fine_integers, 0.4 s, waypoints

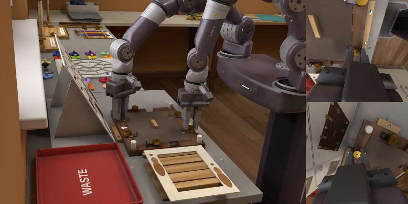R 550 -51 44, 0 0 -100, -85 -53 -1, 22. L 337 69 45, 0 0 -100, -99 11 0, 22. Base. Camera 804 1054 549, -30 -88 -37, -95 29 6
54958,-5119,4400,-27400,15288,-52,2213,33684,6921,4465,20926,-23415,-63,2213,0,0,0

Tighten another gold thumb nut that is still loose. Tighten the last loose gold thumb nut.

54966,-5069,4407,-26364,17041,-39,13,33673,6992,4499,20995,-23351,-72,3413,-5,-1,-1
